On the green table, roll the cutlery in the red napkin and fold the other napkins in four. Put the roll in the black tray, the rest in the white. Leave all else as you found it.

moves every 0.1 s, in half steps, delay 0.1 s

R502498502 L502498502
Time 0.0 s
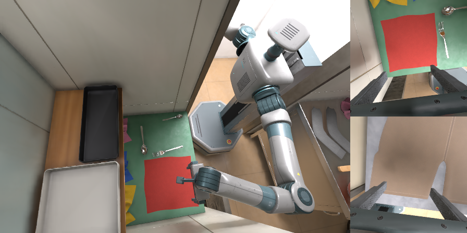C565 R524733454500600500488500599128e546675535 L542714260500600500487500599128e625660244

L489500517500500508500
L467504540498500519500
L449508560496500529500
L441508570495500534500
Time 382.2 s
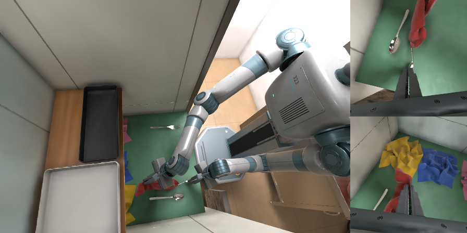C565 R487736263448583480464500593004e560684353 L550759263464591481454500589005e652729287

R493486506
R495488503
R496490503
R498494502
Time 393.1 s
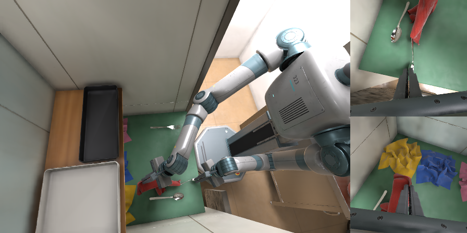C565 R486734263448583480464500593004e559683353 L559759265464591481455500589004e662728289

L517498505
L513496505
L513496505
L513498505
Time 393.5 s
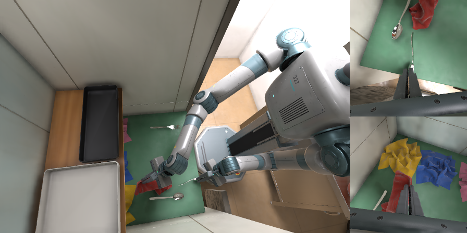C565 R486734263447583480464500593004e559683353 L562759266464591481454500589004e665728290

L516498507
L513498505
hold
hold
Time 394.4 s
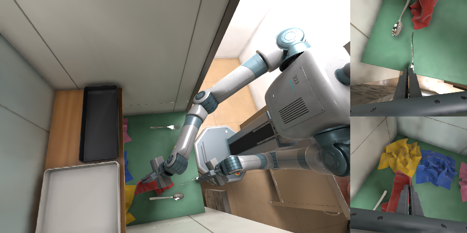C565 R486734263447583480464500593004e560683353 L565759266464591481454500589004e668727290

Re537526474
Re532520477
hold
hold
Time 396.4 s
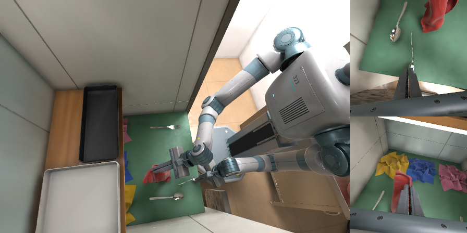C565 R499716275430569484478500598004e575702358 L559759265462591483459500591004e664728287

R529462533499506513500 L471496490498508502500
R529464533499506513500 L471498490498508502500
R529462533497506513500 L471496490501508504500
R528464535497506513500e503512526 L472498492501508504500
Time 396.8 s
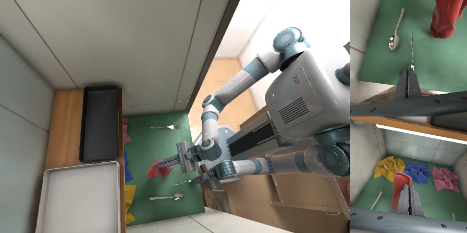C565 R504710281424563486481499598004e578705362 L554759263460590484464500593004e660729283

R529462533499504513500 L481500496500506502500
R530464535499504513500 L492502500
R529462533499506513500
R529462533499506513500 L502500502
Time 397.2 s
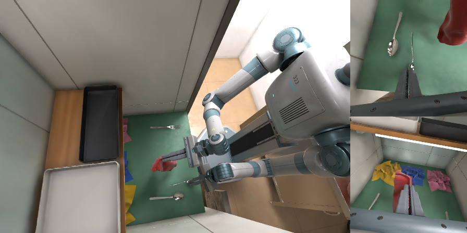C565 R509703286419557487484500599004e579707366 L550759262459590486467500594004e657729280

R529462533499506513500
R527466531499504513500
R519476523498504509500
hold
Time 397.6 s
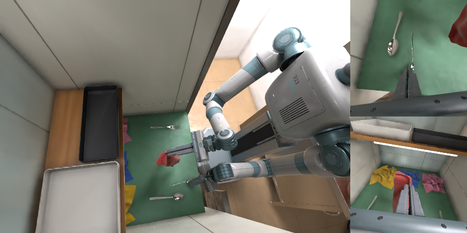C565 R514697292414550489487500599004e580709369 L550759262459590486467500594004e657729280

hold
hold
hold
hold
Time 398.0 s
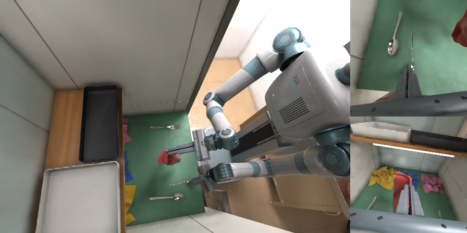C565 R514696292414550489488500599004e581710370 L550759262459590486467500594004e657729280

hold
hold
hold
hold
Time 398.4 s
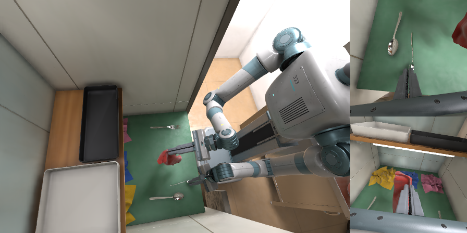C565 R514696292414550489488500599004e581710370 L550759262459590486467500594004e657729280

hold
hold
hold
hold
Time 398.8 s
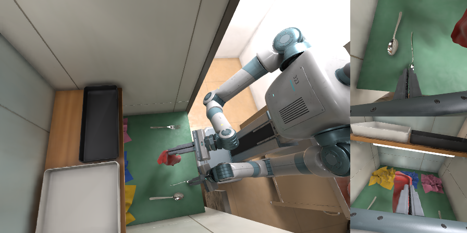C565 R514696292414550489488500599004e581710370 L550759262459590486467500594004e657729280

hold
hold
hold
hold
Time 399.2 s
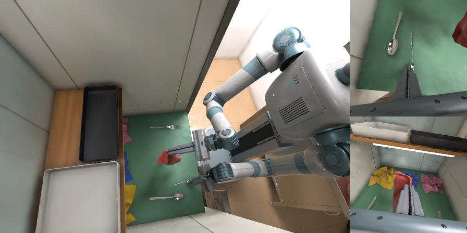C565 R514696292414550489488500599004e581710370 L550759262459590486467500594004e657729280

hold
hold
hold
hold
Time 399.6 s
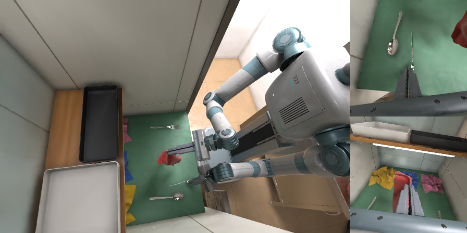C565 R514696292414550489488500599004e581710370 L550759262459590486467500594004e657729280

L502498498498500500514
L502498491498500500532
L504498491
L505494493
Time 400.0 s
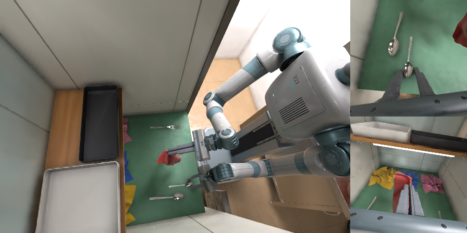C565 R514696292414550489488500599004e581710370 L551759261459590485467500594036e657729280

L504480499
L504466501500500500504
L503458504
L501458506500502502500
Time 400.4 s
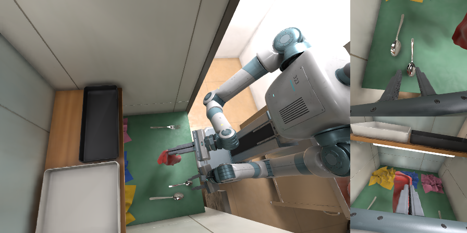C565 R514696292414550489488500599004e581710370 L551756260459590485467500595040e656729279

L491460508500508510500
L483464508498514519500
L477468509495520526500
L473470510494522528503
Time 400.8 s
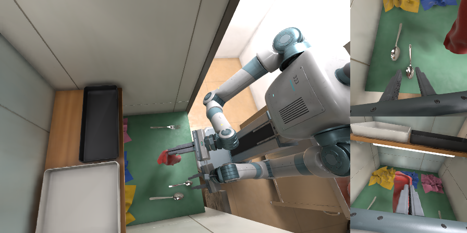C565 R514696292414550489488500599004e581710370 L549749261452587488473499596040e656729278

L472472512494522530500
L472472512496522529500
L472472512496522529500
L472470512496522529500
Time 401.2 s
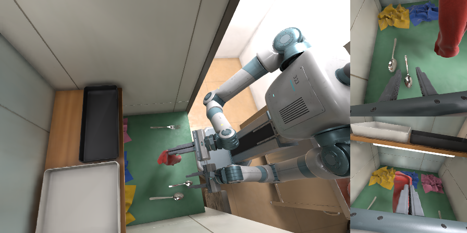C565 R514696292414550489488500599004e581710370 L544744263436576493487498599043e663729273

L472470514496522529500
L476472513496520528500
L484480510498514519500
L493490506498506511500
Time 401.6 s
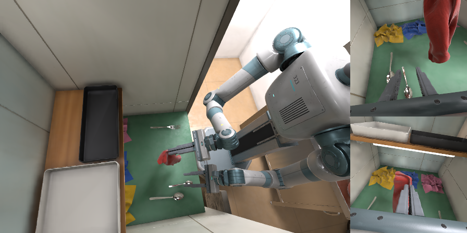C565 R514696292414550489488500599004e581710370 L539739265423564500500500600043e669728265

hold
hold
hold
L508500517500498500500
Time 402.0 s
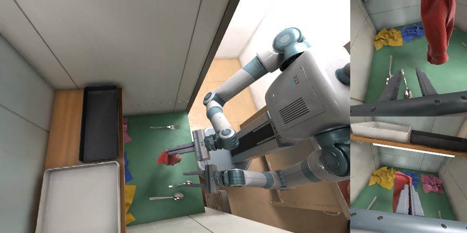C565 R514696292414550489488500599004e581710370 L538739265421562501501500600043e670727264

L513502534500494500503
L516504548500492500500
L517506550500490500500
L519506549500490500500
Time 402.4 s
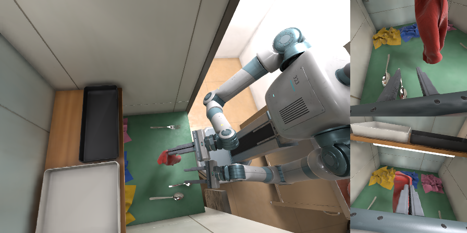C565 R514696292414550489488500599004e581710370 L540740271421562498498500600046e672728271

L518506547500490500500
L518506547500492500500
L516506548500492500504
L514506548500492500500e515488562
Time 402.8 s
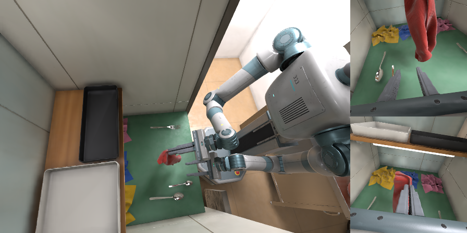C565 R514696292414550489488500599004e581710370 L543741279422562494492500600046e676727284

L510508549500492500500e512490547
L502506549e502496520
L496506548e494502499
L490506547e484506491
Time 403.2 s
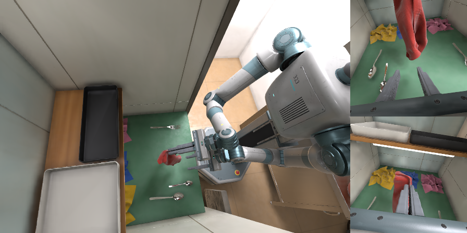C565 R514696293414550489488500599004e581710370 L544743288422562491488500599050e678725293

L486506548500500500500e480504500
L482506549e476504501
L482504549e472506496
L489504533e480506492
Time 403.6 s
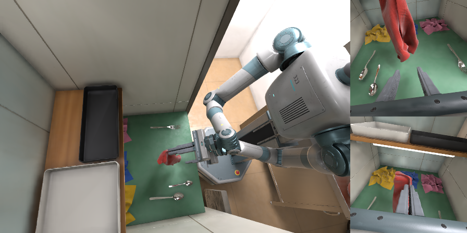C565 R514696292414550489488500599004e581710370 L541744297422562490488500599050e675725293

Le488504492
hold
hold
R502498502
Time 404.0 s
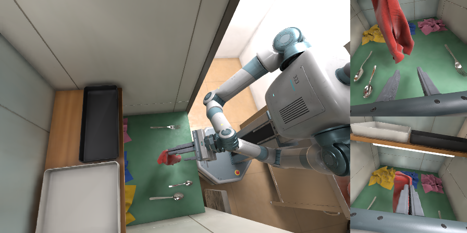C565 R514696292414550489488500599004e581710370 L540745299422562490488500599050e673726292

hold
hold
hold
hold
hold
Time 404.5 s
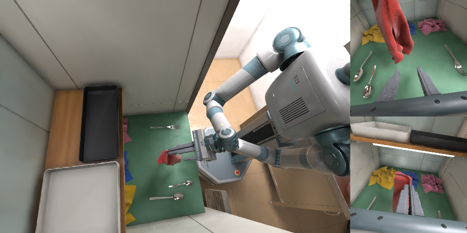C565 R514696293414550489488500599004e581710370 L540745299422562490488500599050e673726292

hold
hold
L495492497498500509500
L488486492498500519500
L483482489497500525500
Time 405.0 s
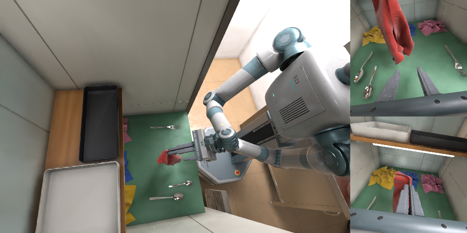C565 R514696293414550489488500599004e581710370 L539744299420560490488500599050e673726292

L481480490497500525500
L481480490497500525500
L480482492497500525500
L480486492498500519500
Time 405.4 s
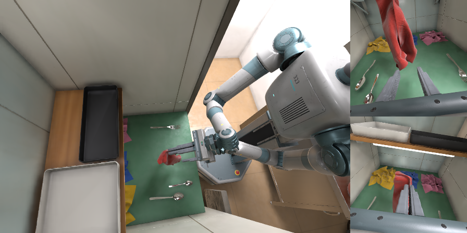C565 R514696293414550489488500599004e581710370 L535741297412546489488500599050e677726290

L478488492
L476490491
L474494491
L474496493
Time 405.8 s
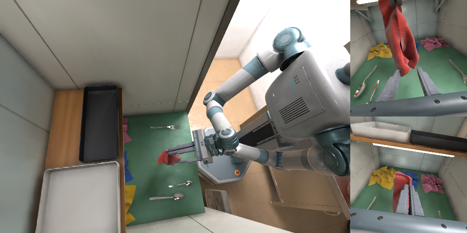C565 R514696293414550489488500599004e581710370 L531739295409541489488500599050e675726289

L474494495
L483496497
hold
hold
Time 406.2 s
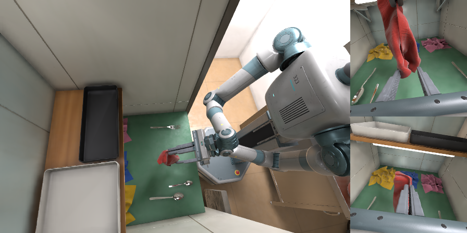C565 R514696293414550489488500599004e581710370 L527739294409541489488500599050e670727288

L502498502500500500460
L502498502500500500460
L502498502500500500460
L502498502500500500493
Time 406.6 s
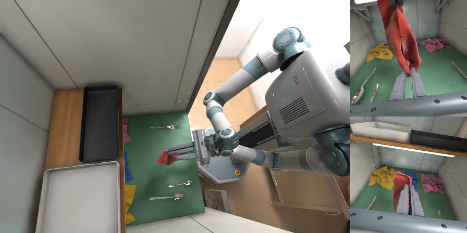C565 R514696293414550489488500599004e581710370 L527739294409541489488500599010e670727288

hold
L502498502500500500495
hold
hold
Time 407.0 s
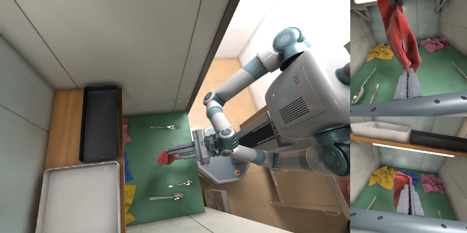C565 R514696293414550489488500599004e581710370 L527739294409541489488500599002e670727288

hold
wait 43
R508502521 L503496487
R513504542500500502500 L505494476500500498500
R518508557e508518556 L505492466
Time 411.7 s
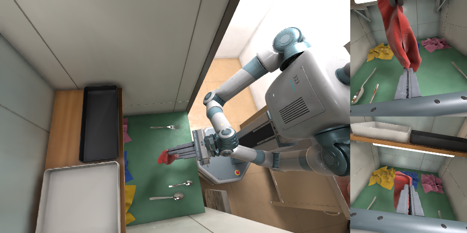C565 R515696293414550489488500599004e581710370 L527739294409541489488500599002e670727287

R519508559e507516560 L505490466500500498500
R519510559500500502500 L505492466500500498500
R518508557499500504500 L505490466499498496500
R518508556 L505490464
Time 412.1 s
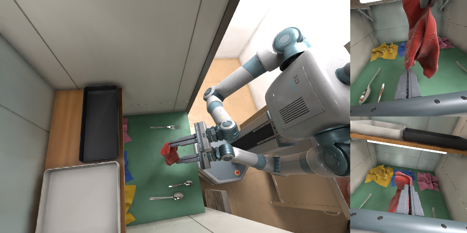C565 R518698303413549489487500599004e583713381 L528737288410542489488500599002e670728281

R517510554500500502516 L505488466e492504461
R517512550 L504484469500500498500e491504459
R518516545500500500536 L502478471
R519518541 L498472472
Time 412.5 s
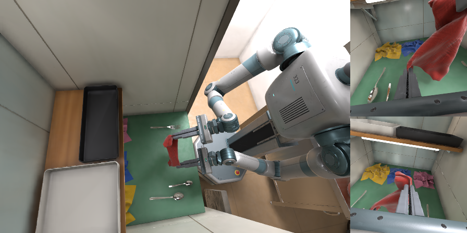C565 R521700313413547488487500599004e586716390 L528735281411543488487501599002e669728275

R520520539500502502537 L497468474
R525522533500502500500e520508539 L493460477
R529528529502500498503 L490452482
R530530524 L488444484
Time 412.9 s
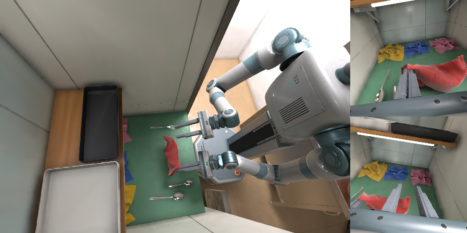C565 R524704320413547489487500599041e590718398 L527730277411544488487501599002e666728270

R532534524 L487444488
R533532522500500498500 L487440488
R535532521500500498503 L485440489
R531532520500502498500 L486438491
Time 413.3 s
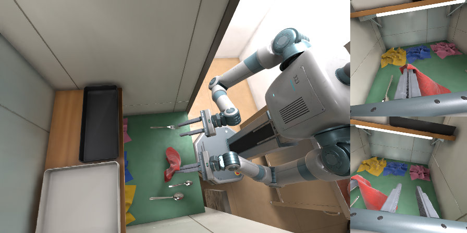C565 R530710324413548489487500599043e596720405 L525720274411544488487501599002e659729267

R528536517501502496500e524508526 L485438495
R523538513 L486438501500500502500
R518540508 L485436505
R513542503500500498500 L484436512
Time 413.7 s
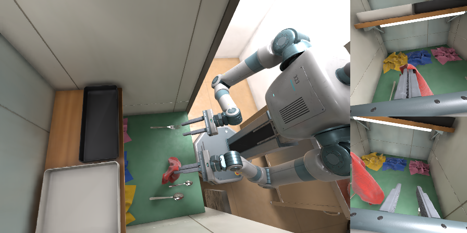C565 R534717327414550489488500599046e601722409 L522709273411544488487501599002e649729266

R510544500 L483436516500500502500
R508546498 L483436518e433492512
R508546498502500498500 L483434518499500504500e431490513
R508544498 L483434518
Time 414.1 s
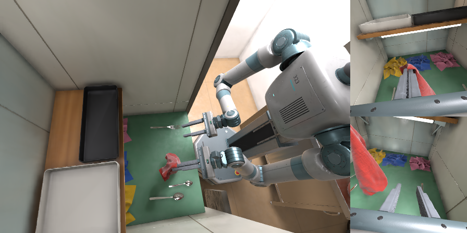C565 R536725327415551489488500599046e605723412 L518698275410543488487500599002e638728269

R508546498499500496500e509502512 L483436516
R508544498 L483434516500500502500
R508542498500500498500 L483438518500500502500
R506528499 L490456512
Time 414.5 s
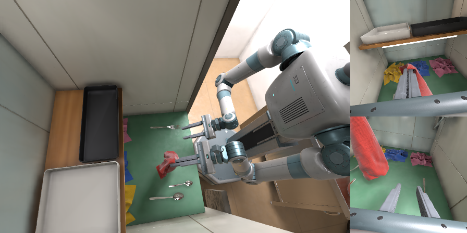C565 R537734327416552490488500599046e608723414 L515686278410542488487500599002e625726272

hold
hold
hold
hold
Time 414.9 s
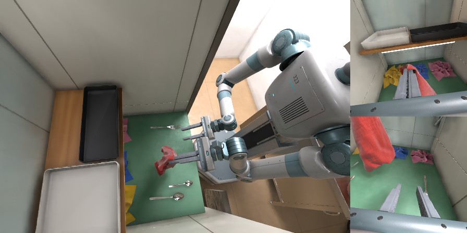C565 R538737327416553490488500599046e609723414 L513681280410541488487500599002e619724274

hold
hold
hold
L502500500
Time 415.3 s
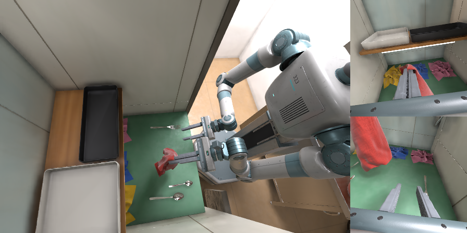C565 R538737327416553490488500599046e609723414 L513681280410541488487500599002e619724274

hold
hold
hold
hold
